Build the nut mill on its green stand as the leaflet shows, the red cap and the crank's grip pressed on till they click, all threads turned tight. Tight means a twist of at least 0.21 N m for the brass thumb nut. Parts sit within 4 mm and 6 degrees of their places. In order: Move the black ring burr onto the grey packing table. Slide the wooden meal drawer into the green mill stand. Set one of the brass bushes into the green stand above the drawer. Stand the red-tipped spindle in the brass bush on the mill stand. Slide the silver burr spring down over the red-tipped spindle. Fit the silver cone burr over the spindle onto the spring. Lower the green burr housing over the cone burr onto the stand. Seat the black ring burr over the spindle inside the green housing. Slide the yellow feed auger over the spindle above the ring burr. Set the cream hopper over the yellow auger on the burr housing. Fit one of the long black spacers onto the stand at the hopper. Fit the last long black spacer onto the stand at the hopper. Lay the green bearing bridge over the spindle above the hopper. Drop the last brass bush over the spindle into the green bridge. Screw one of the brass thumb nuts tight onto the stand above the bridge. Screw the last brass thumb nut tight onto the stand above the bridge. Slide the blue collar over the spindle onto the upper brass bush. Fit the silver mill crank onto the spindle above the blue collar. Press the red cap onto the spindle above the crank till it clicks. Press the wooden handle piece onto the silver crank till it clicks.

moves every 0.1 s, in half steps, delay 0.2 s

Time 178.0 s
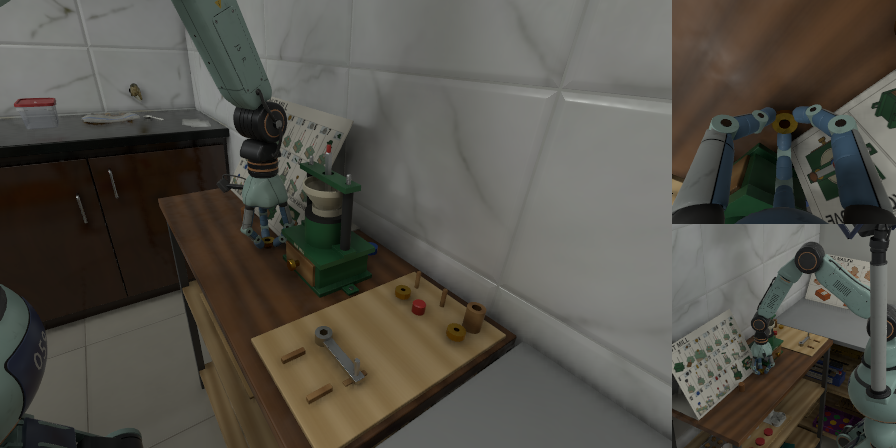C528 R465595413500600499566500575024t500481646i518510646m483510646e437459375

hold
R500496500t500514494i482491491m517489491
R500482500t500512494i485492492m514491492
R502464500
R502440498m515491492
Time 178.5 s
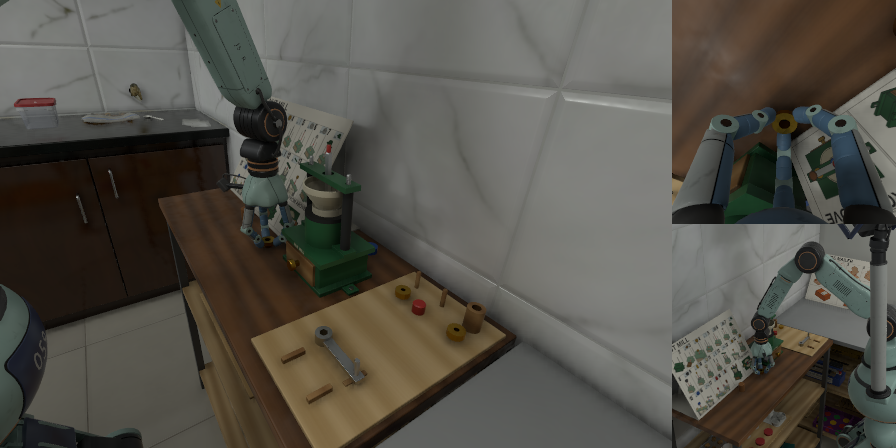C528 R465593413500600500566500575024t500481647i517510646m483510646e436458375

R505416497
R505400495
R507394495t500514494i483490491m517490491
R507392497t500515493i480489489m519488489
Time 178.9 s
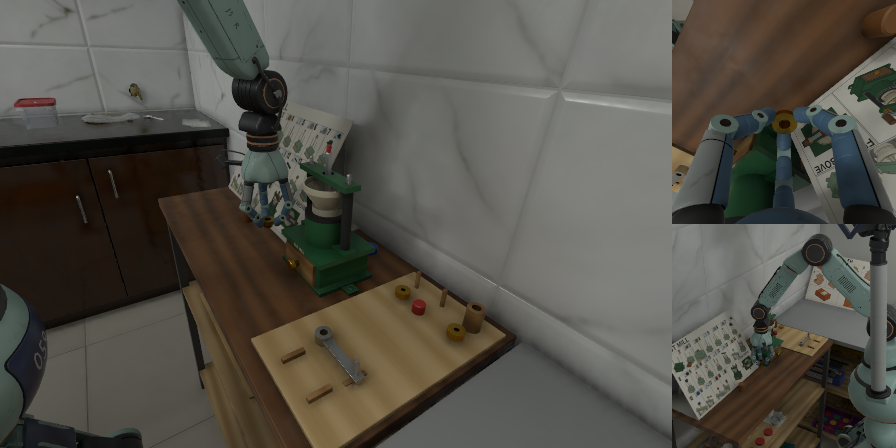C528 R466576413500600500566500575024t500481646i518510646m483510646e431448368

R507394497t500517492i478488488m521487488
R509394498
R509392496
R514396492
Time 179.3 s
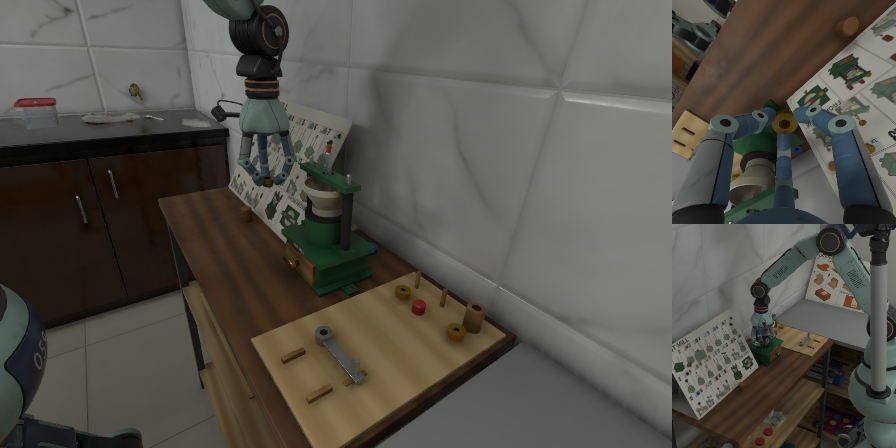C528 R468553412500600500566500575024t500481646i517510646m483510646e423438358

R523398488
R545416476500502500500
R568438464500504500500
R584466455500504502500
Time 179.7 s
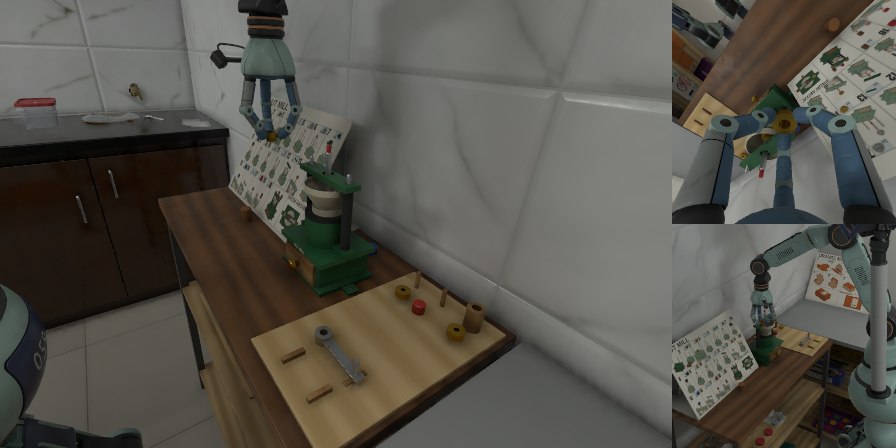C528 R473531409500600500566500575024t500481646i517510646m483510646e419433351

R591488452498504500500
R588500454498504500500
R577504460
R559508469500502498500
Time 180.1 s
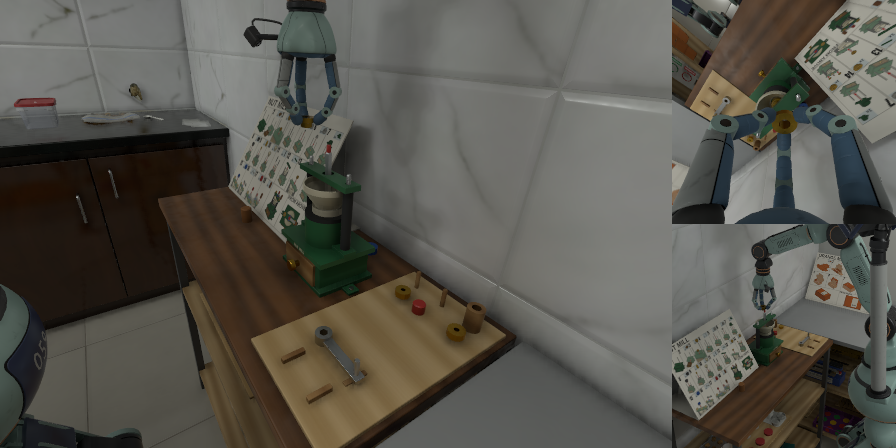C528 R492527399499600499569501573024t500481646i517510646m483510646e427436349

R536508481t500512495i485492492m514491492
R516504491
hold
hold
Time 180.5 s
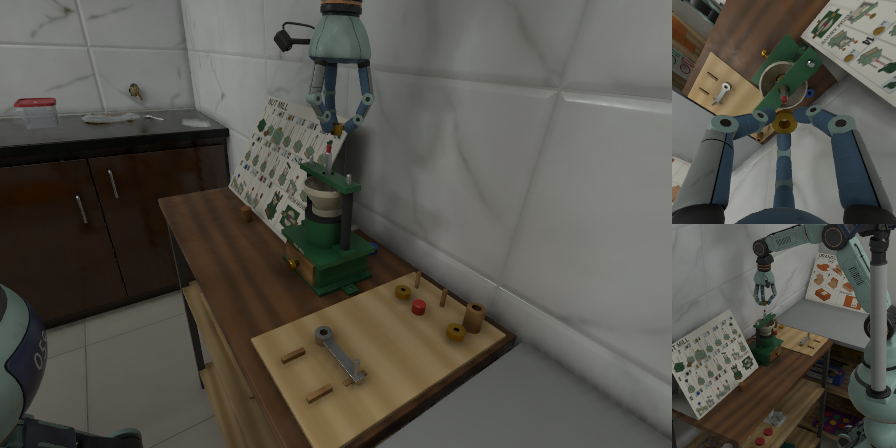C528 R501528394500600500569500572024t500481646i518510646m483510646e431439349

hold
hold
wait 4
R489508504500500502500
R480520506
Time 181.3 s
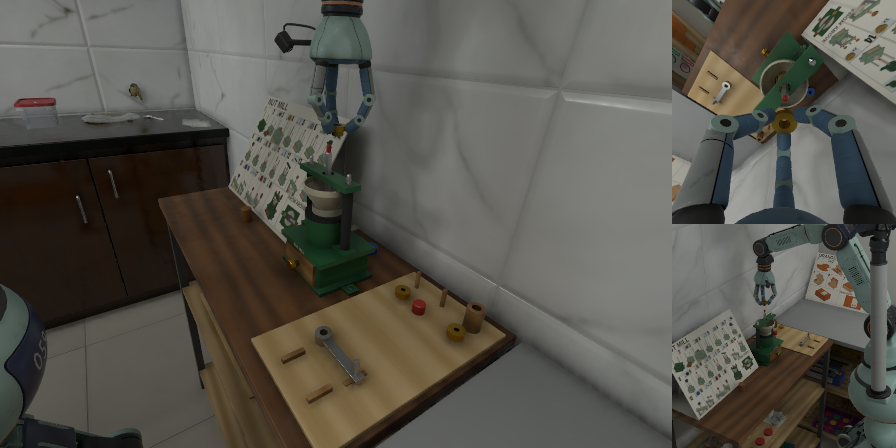C528 R501528394500600500569500572024t500481646i518510646m483510646e431439349

R482528507500500502500
R491534504
R496542501
R498544500
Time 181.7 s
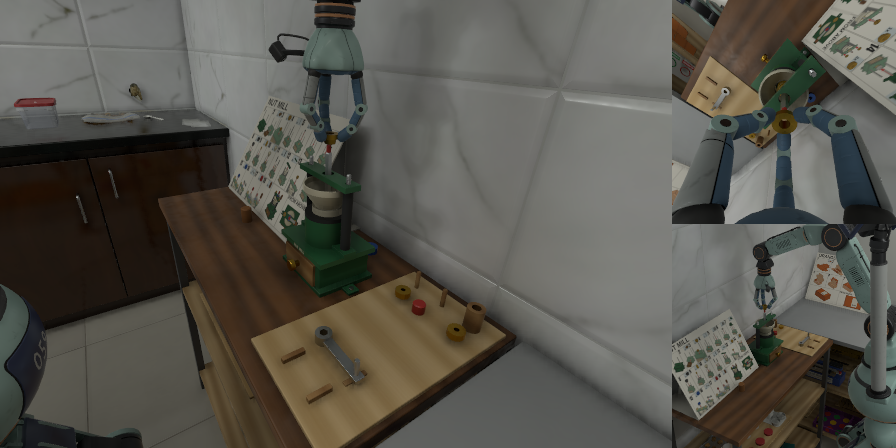C528 R498534395499600499569502572024t500481646i518510646m483510646e431439350

R500540498
R500532498
R500518500
hold
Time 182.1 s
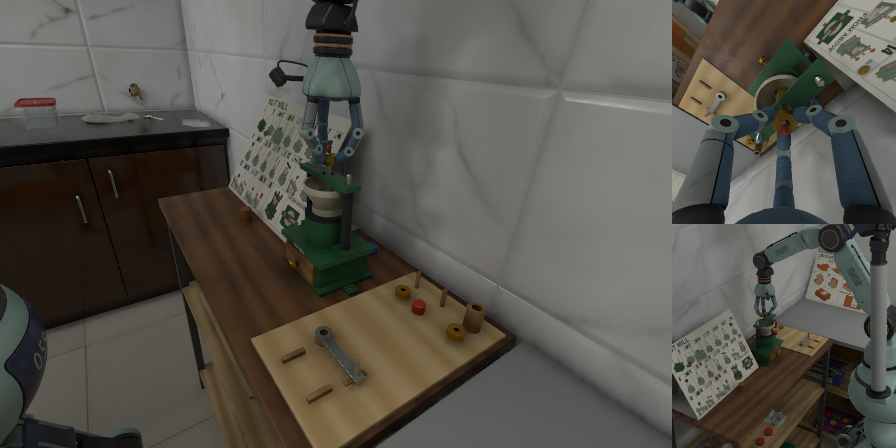C528 R497542395498600499569502572024t500481646i518510646m483510646e434441352

hold
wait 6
R500504502
R500508502
R500508500
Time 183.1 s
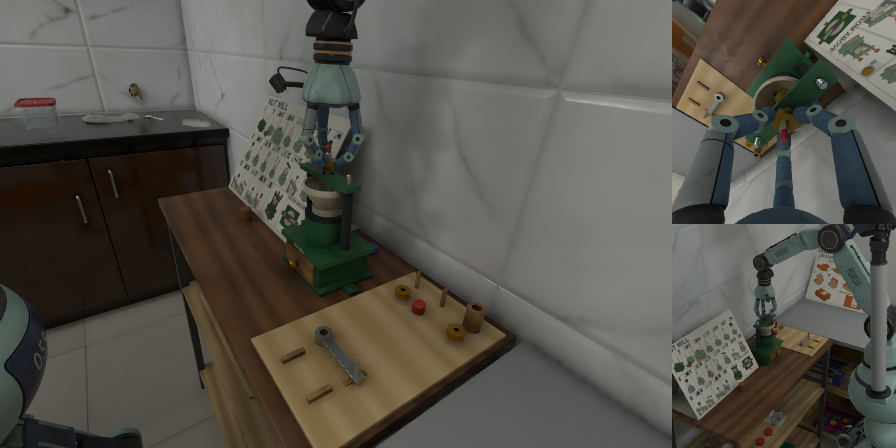C528 R497543395499600499569501572024t500481646i518510646m483510646e434441352

hold
R500504500
R500504500
R500506500
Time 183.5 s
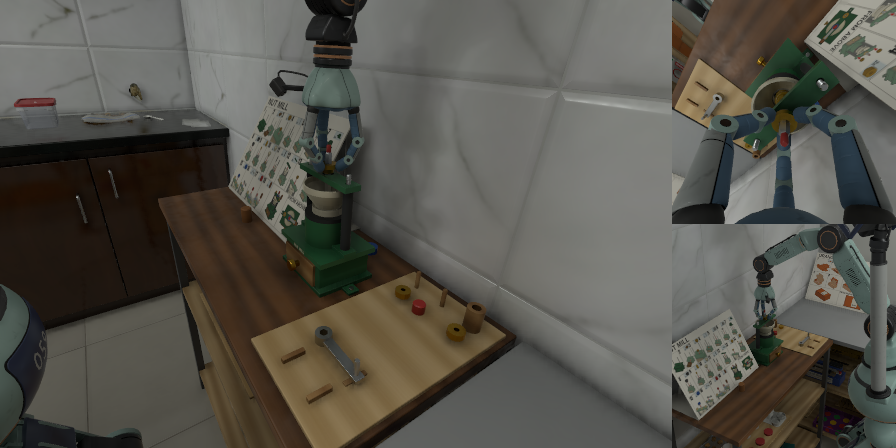C528 R497545395499600499569501572024t500481646i518510646m483510646e434442352

R500506500
hold
R500500500t500515493i482490490m517489490
hold
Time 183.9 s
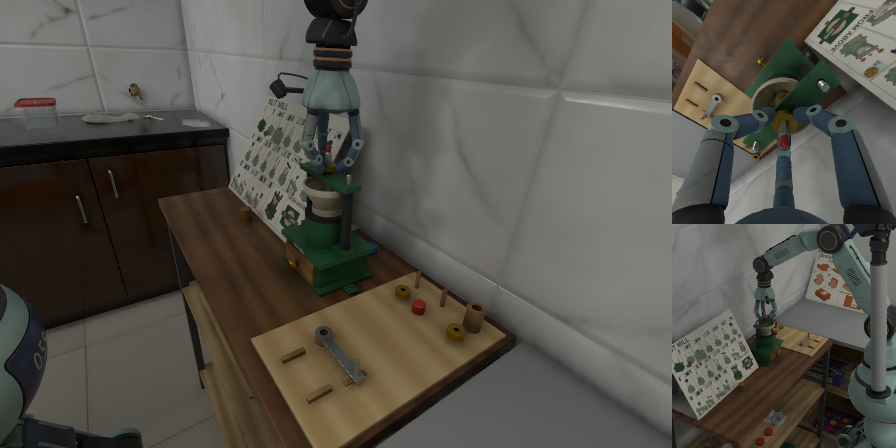C528 R497545395499600499569501572024t500481646i517510646m483510646e435442352

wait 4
R498500500500474500500t500512495i485491493m514491493
R498498498500446500500
R500498498500426500500
R500498500500420500500t500514494i485490492m516491492
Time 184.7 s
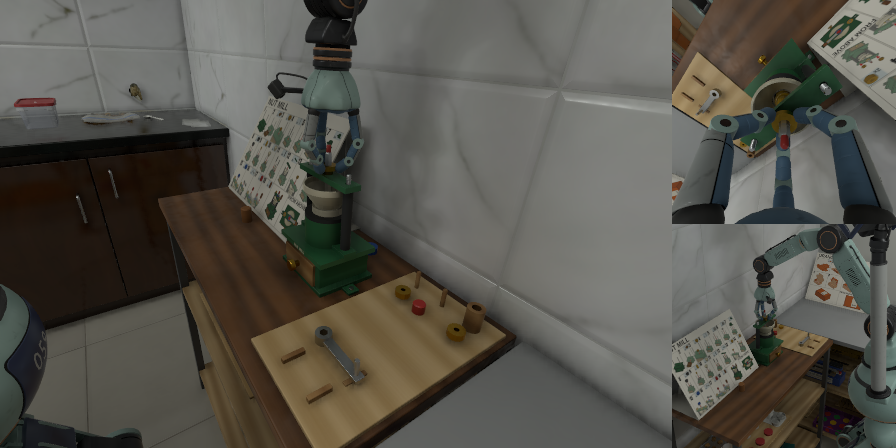C528 R497545395499600499554501584024t500481647i517511646m482509646e434442352

R500498500500426500500t500515493i482489490m518490490
R500496500500442500500t500517491i480488488m520488488
R500498500500468500500i479488487m521487488
Rt500515493i482490490m517489491
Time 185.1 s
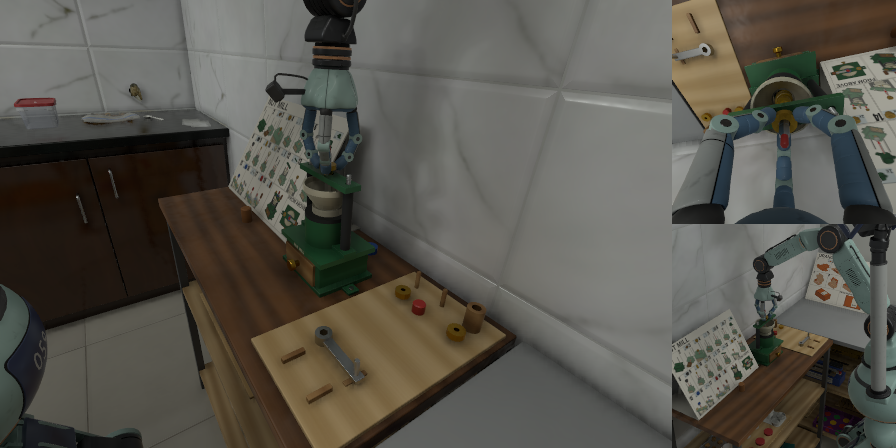C528 R497545395499600499504501600024t500481646i518510647m483510646e434442352

R500500500498498500500t500512495i485491492m514491493
hold
Ri485491492
hold
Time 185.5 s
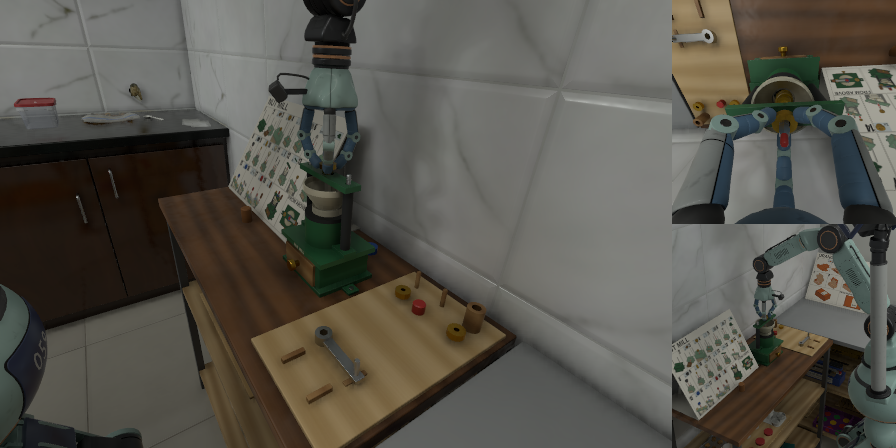C528 R497545395499600498498502600024t500481646i517510646m482510646e434442352

R500502500
R500506500
R500506500
R500506498
hold
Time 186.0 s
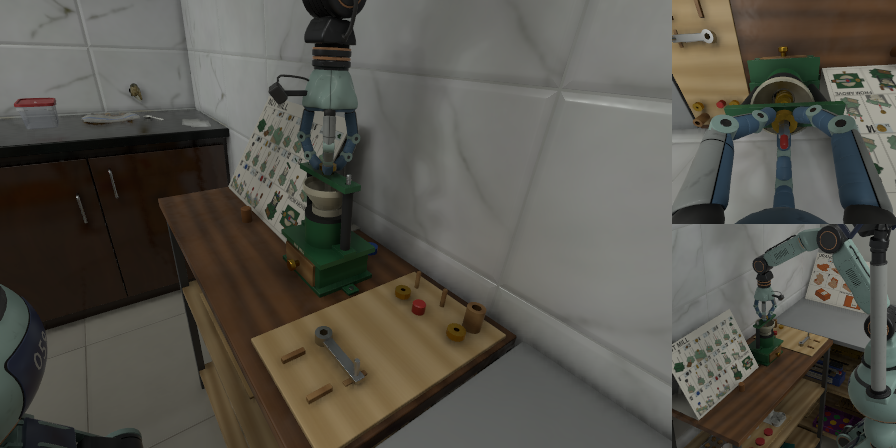C528 R497546395499600498499502600024t500481646i517510646m482510646e434442353

hold
hold
Rt500506498i492496497m508495497
Rt500501500i499500500m501500500
Rt500498500i502501500m498501500
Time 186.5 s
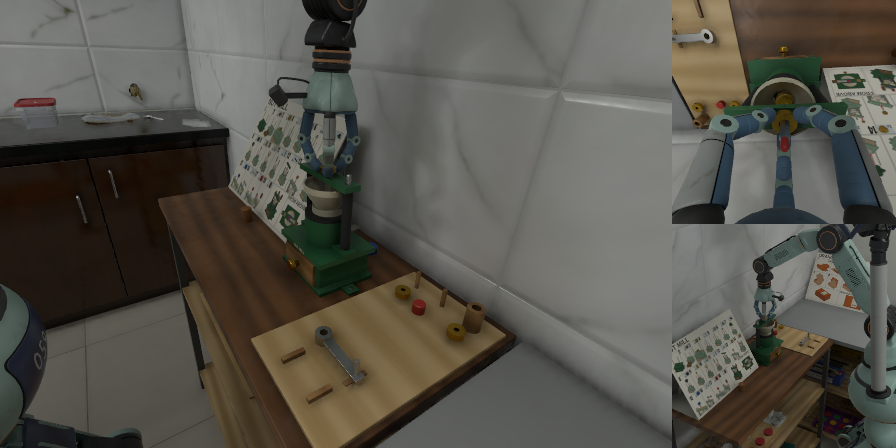C528 R497546394499600498499502600025t500481647i518510647m482510647e435442353

Rt500496500i504502500m497502500
Rt500493499i505503499m495503499
Ri504502500
Rt500497500m498501500
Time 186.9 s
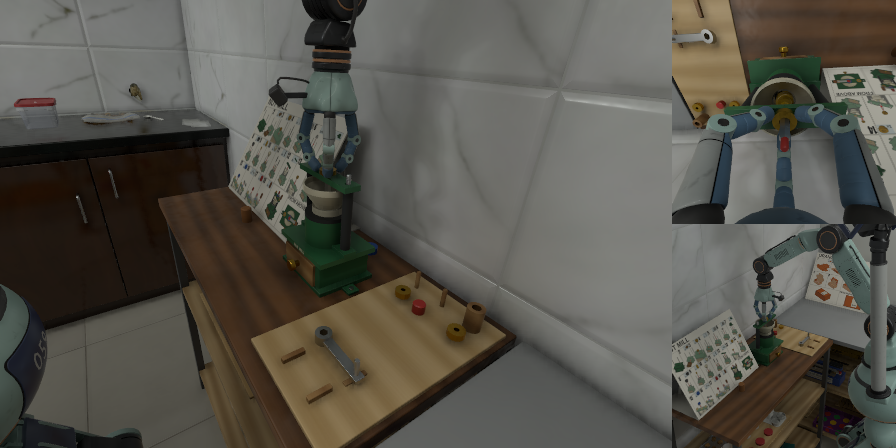C528 R497546394499600498499502600033t500476647i521513647m479512647e435442353

hold
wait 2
R500482500
R502460500500498500500t500498500i502501500m498501500
R509434494500490500500
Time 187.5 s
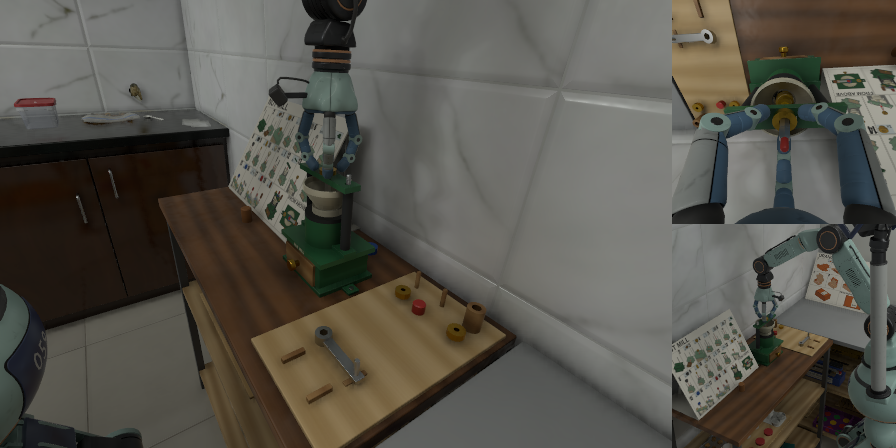C528 R497546394499600498499502600038t500473647i523514647m477513647e434442352

R519420485502478500500
R535434476502458500500
R551460467500438500500
R563486461500424500500
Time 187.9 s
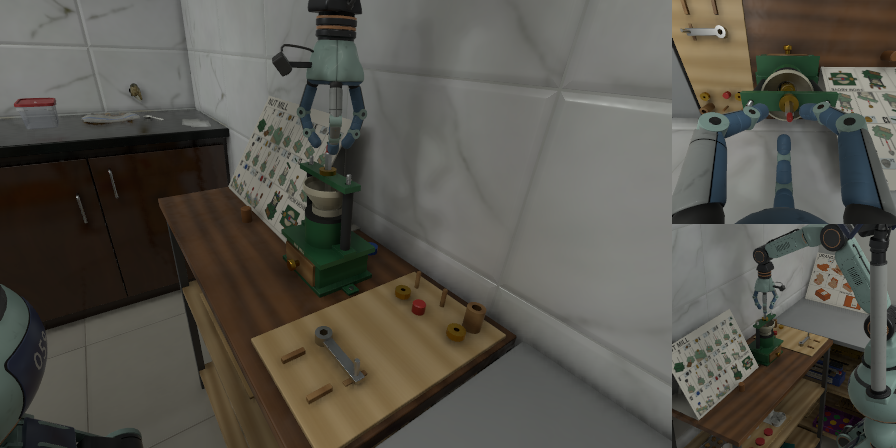C528 R500531392500600499486501599042t500471647i525515647m475514647e432439349

R565506458502418500500
R561528461502426500500
R554548466500438500500
R544576472500448498500
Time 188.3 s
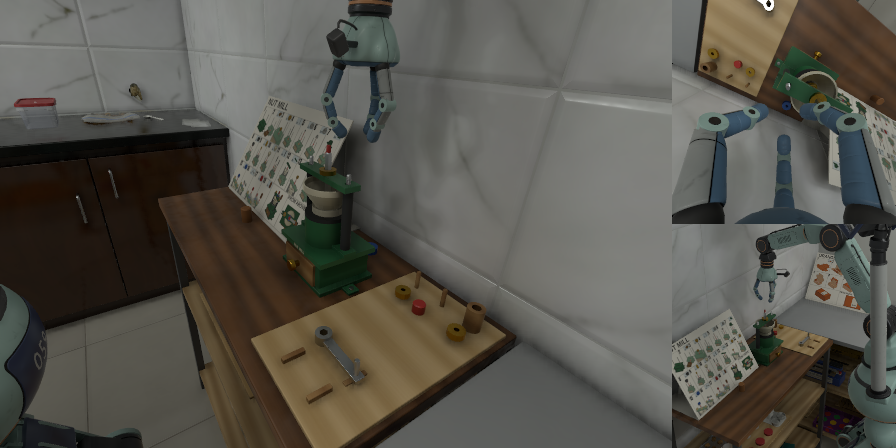C528 R513529384499600500436500577042t500471647i525515647m475514647e440444347

R537598477500456498500
R532606480500462498500
R532608480500462498500
R530606479500462498500
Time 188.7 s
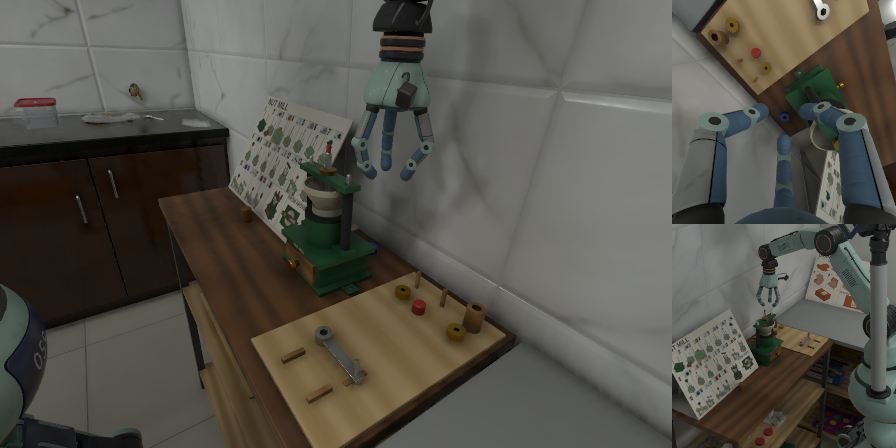C528 R523547378499600500412499547042t500471647i525515647m475514647e450453348

R530606479500464498500
R528602483500466498500
R523592486500472498500
R514570491500484498500
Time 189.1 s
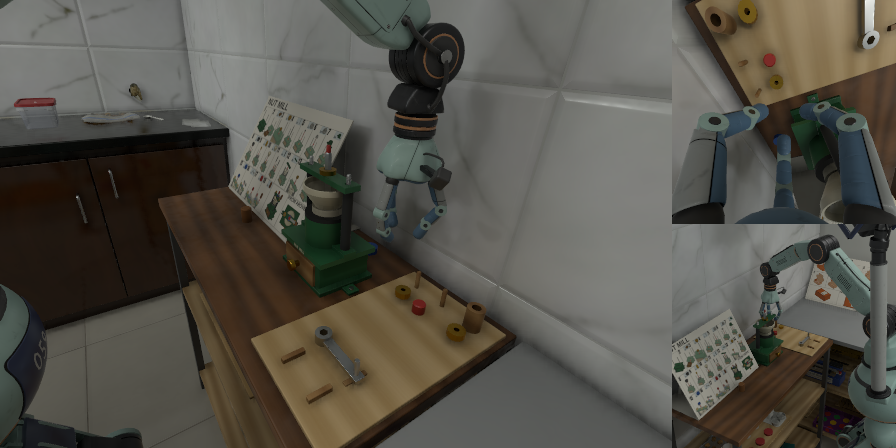C528 R529571373500600500402500521042t500471647i525515647m475514647e460465348

R505546497
R500520500
R498506500500500500500
hold
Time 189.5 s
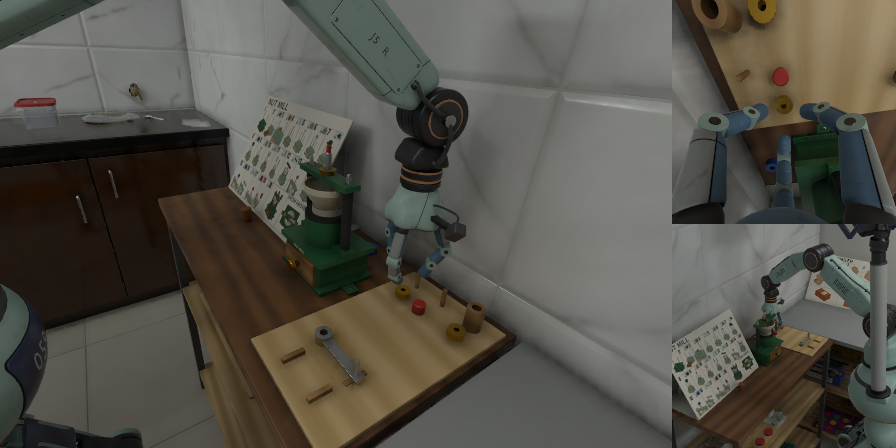C528 R532584372500600500401500511042t500471647i525515647m475514647e464472349

hold
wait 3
R500510502
R502522502
R502532500
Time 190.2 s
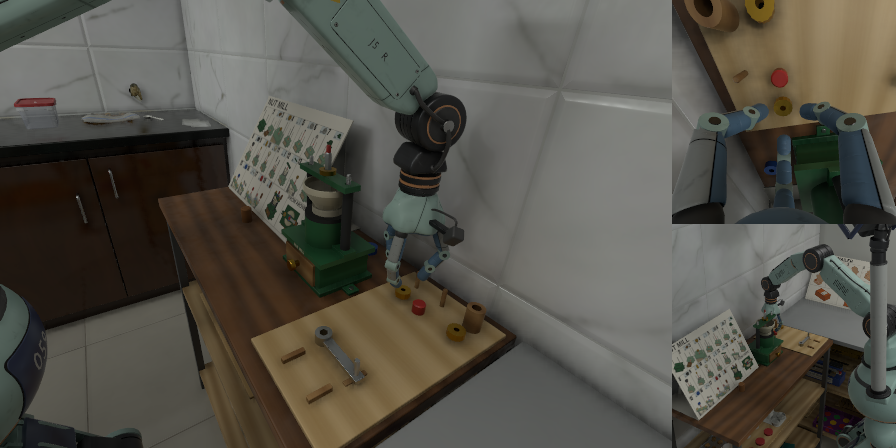C528 R532584372500600500401500511042t500471647i525515647m475514647e464472349

R500536500
R500530500
R500522500t500505500i495497500m505497500
R500512500
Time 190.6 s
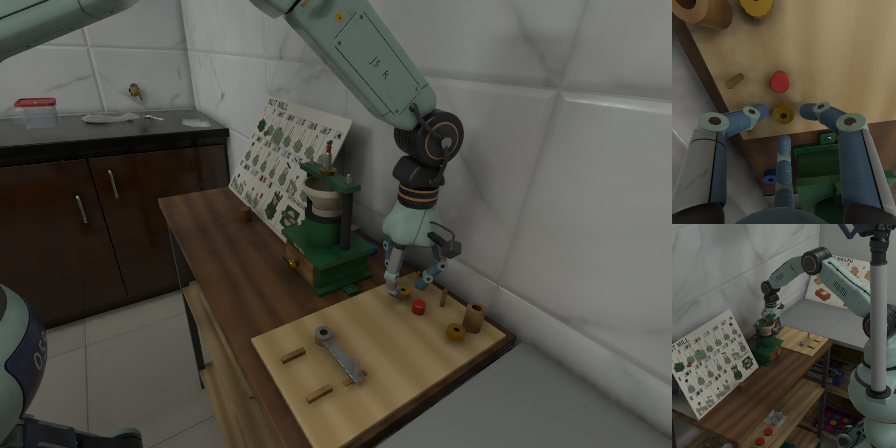C528 R532591372500600500401500511042t500471647i525515647m475514647e466477350

Rt500505500i495497500
Rt500505500i495497500m505497500
Rt500505500i495497500m505497500
Rt500505500i495497500m505497500
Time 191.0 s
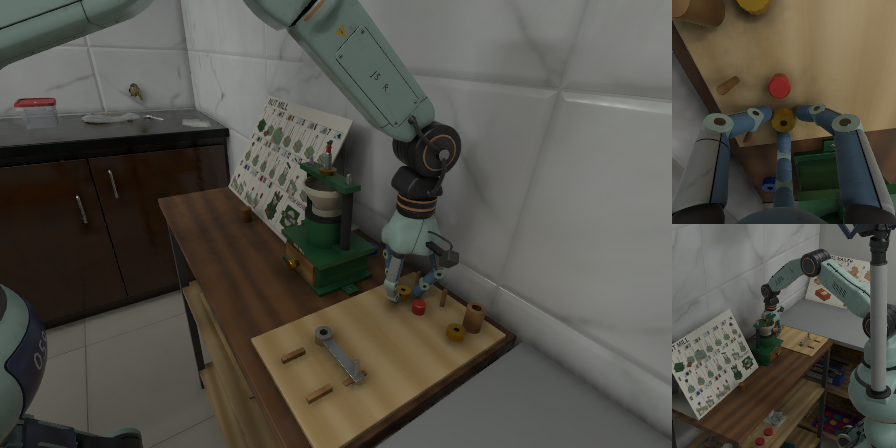C528 R532593372500600500401500511031t500477647i520512647m479512647e467478350

Rt500500499i500499500m505497500
Rt500504498i495496497m504498498
Rt500509496i489493494m510495494
Rt500513495i484491492m514492492
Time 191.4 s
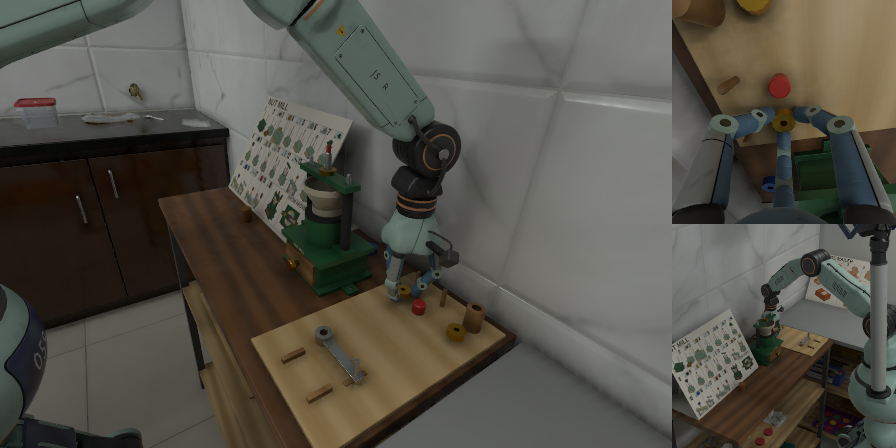C528 R532593372500600500401500511025t500478647i518511648m483509648e467478350

hold
Rm512493493
Rm513493493
hold
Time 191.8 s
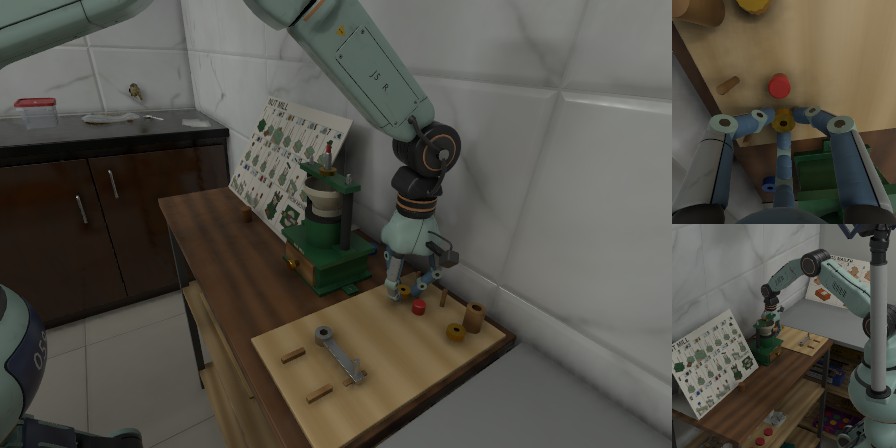C528 R532593372500600500401500511023t500480646i516510647m484509646e467478350

hold
R500482500
R497462504i487490493
R491438517
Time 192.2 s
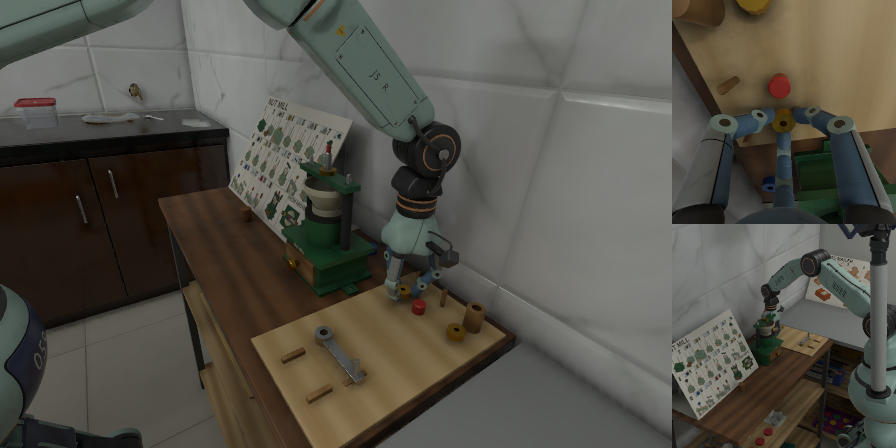C528 R532592372500600500401500511022t500480646i516510647m484509646e466477350

R484420530500498500500
R478408539500496500500t500513494i485489491m514492492
R477404544500496500500t500514494i484489491m515492492
R477402546500496502500
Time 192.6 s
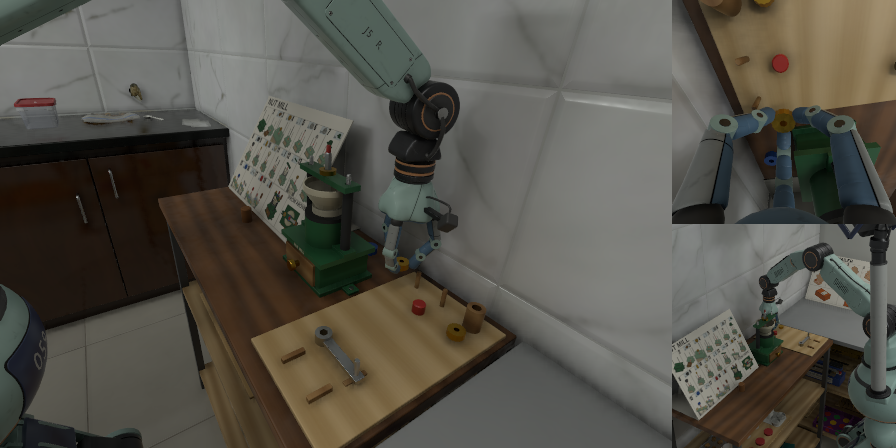C528 R529576378500600500400500510022t500480646i517510647m484509646e460467351

R477402546500496502500
R475404544500496502500
R475404546500494500500
R475404546
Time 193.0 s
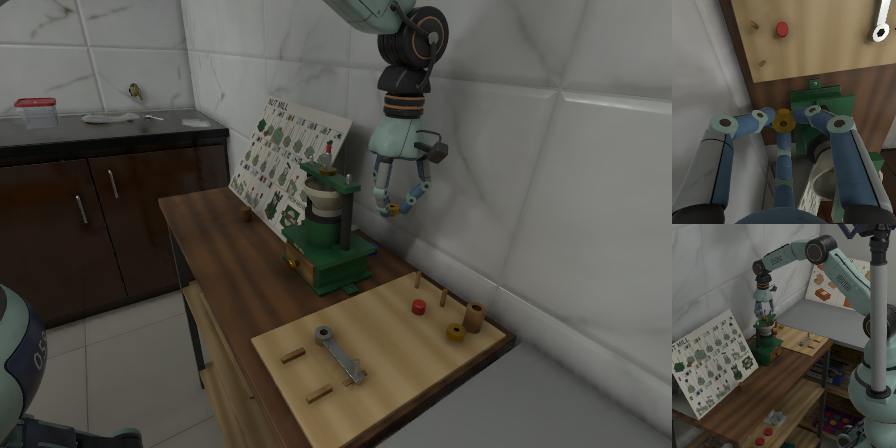C528 R524554388500600500400500507022t500480646i517510647m485509646e452457353

R468408549502496502500
R449430551500494502500
R430452558500492500500
R412480554500490500500
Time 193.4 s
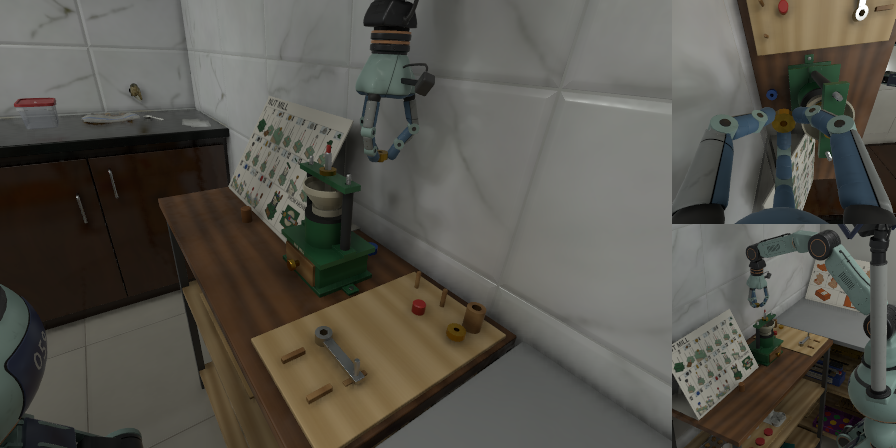C528 R516536398500600500400500503022t500480646i517510647m485509646e444451355

R405502547500490502500
R408514533500492502500
R414520522502494502500
R437516512502496500500
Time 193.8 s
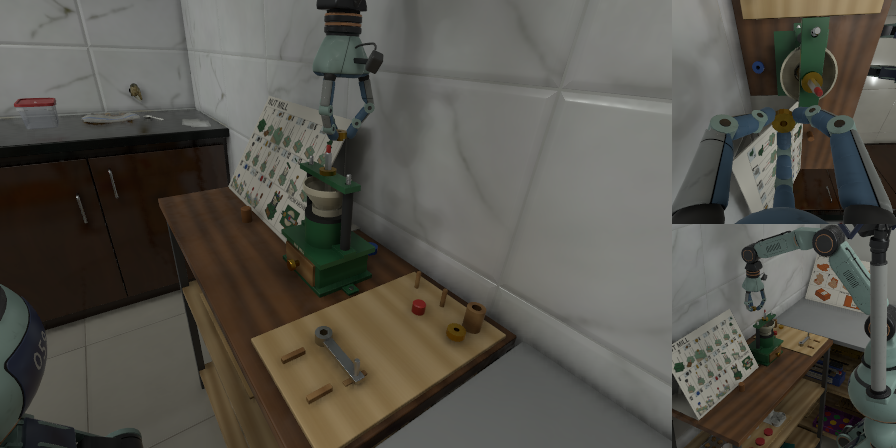C528 R497534409500600500400500496022t500480646i517510647m485509646e433443357

R460512506500496500500
R481506504
R494502501500500502500
hold
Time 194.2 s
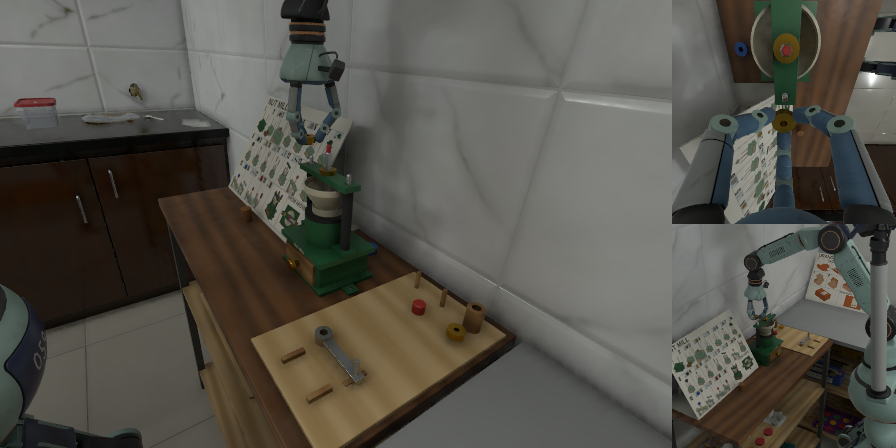C528 R487537411500600500400500493022t500480646i517510647m485509646e428440356

hold
hold
hold
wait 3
R502502498
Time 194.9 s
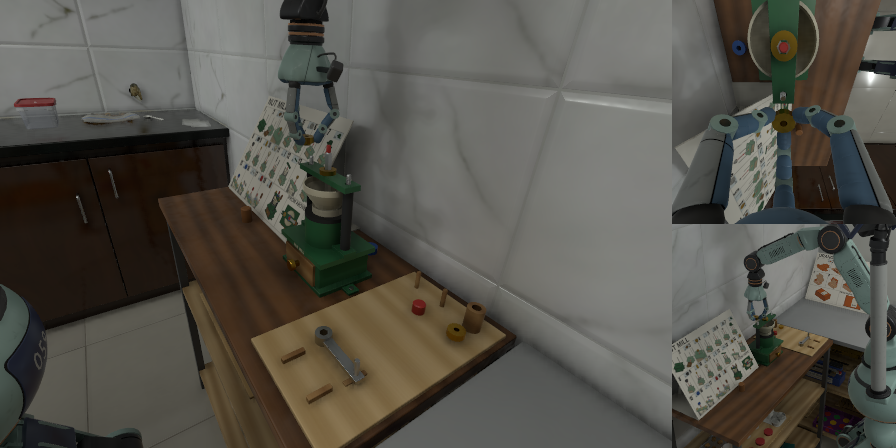C528 R487537411500600500400500493022t500480646i517510647m485509646e428440356

R503504494
R505506493498500498500
R505506493
R505506493498500498500
R505506493
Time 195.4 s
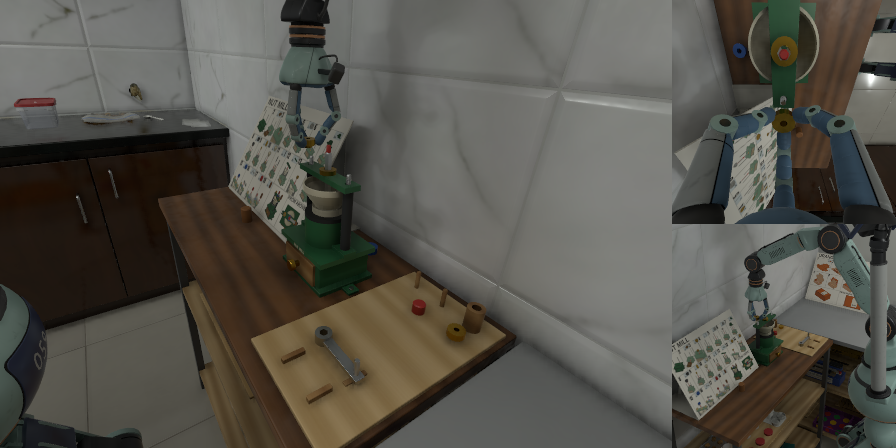C528 R488538409501600500400501493022t500480646i517510647m485509646e429440356

R505506493498500498500
R505506493i484488491m514491493
R503506493
R503508496
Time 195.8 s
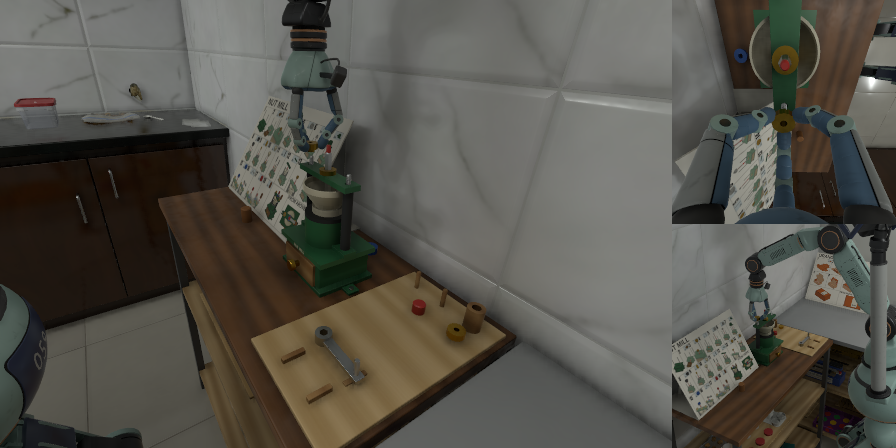C528 R489540408502600499400502493022t500480646i517510647m484509646e429440356

R500506500
R500504500
R500504500
R500504500
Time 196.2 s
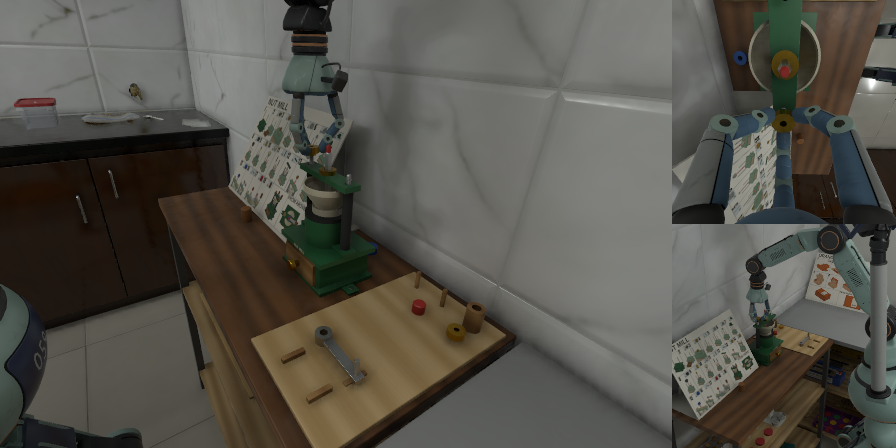C528 R489541407502600499400502493022t500480646i516510646m484508646e429440356

R500506500
R500508500
R500510500
R500510500
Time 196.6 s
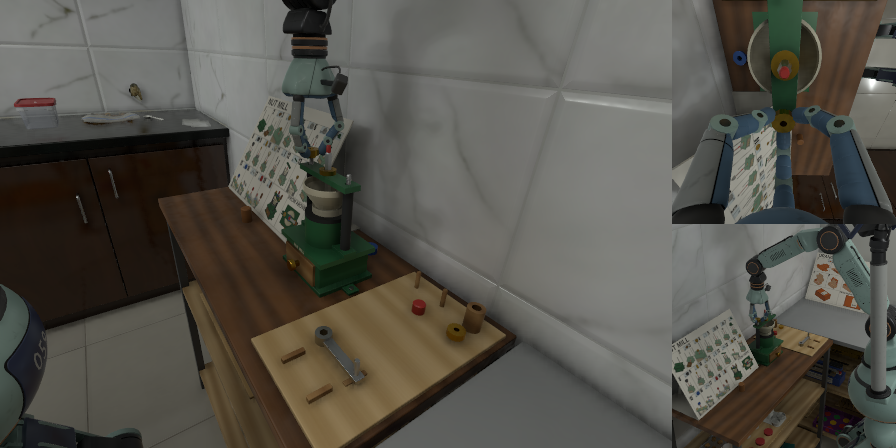C528 R489542407502600499400502493022t500480646i516510646m484508646e430441356

R500510500
R500508500
hold
Ri485488491m516492492
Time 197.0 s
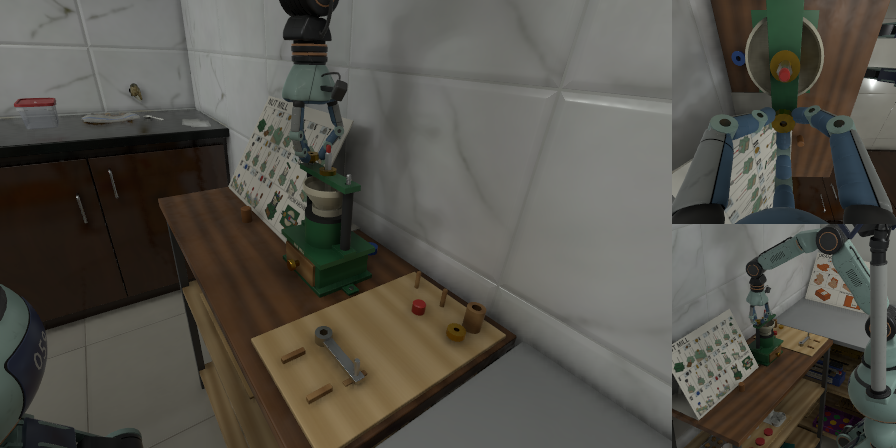C528 R489544407502600499400502493022t500480646i516509646m484508646e430441357

hold
R500502500500502498500
R500502500500534498500
R500500500502576500500
R500502500502602500500
R500502500502610498500
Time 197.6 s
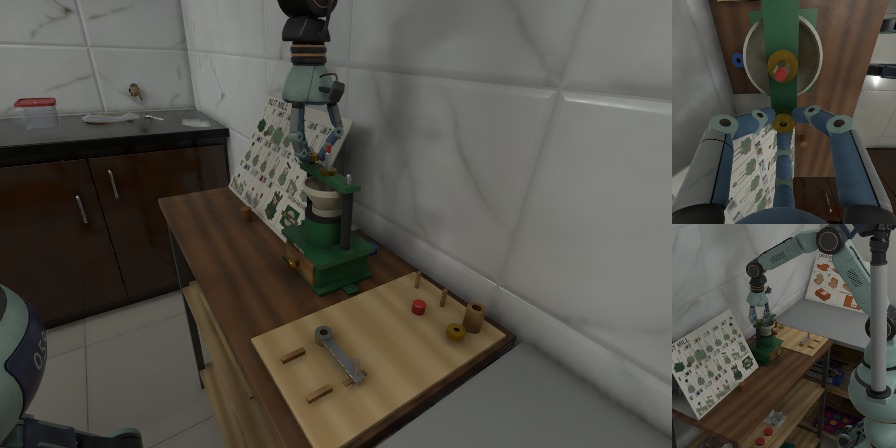C528 R489544407503600499401503511022t500480647i517509646m484509646e430441357

R500502500502610498500
R500502500502612498500
R500502500504610499500i484490492m514491492
R500502500504612499500
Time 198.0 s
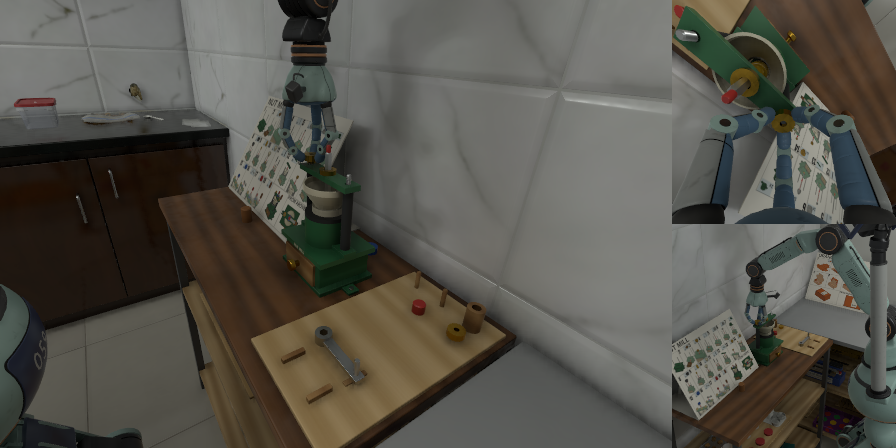C528 R489545408503600499440503580022t500480647i517509646m484509646e430441357

R500500500502610500500
R500502500502610500500
R500502500504610499500
R500500500504610499500
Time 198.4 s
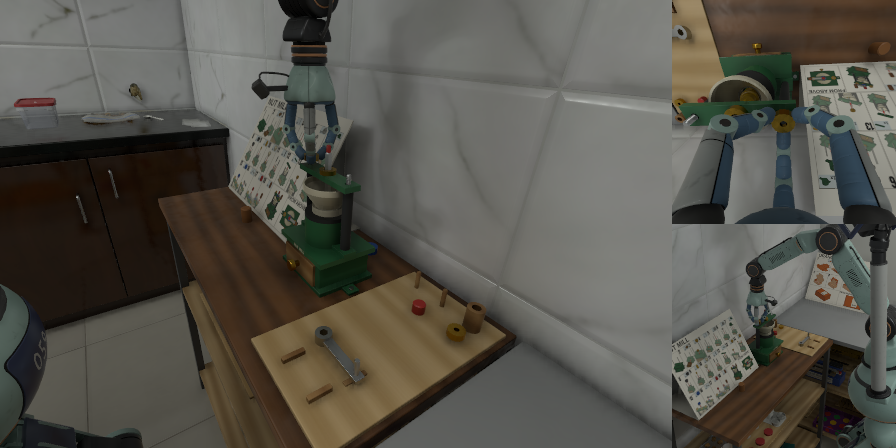C528 R489545407502600498518501598022t500480647i516509647m484509646e431442357

R500502500502610498500
R500502500502610498500
R500502500504612499500
R500502500504612499500
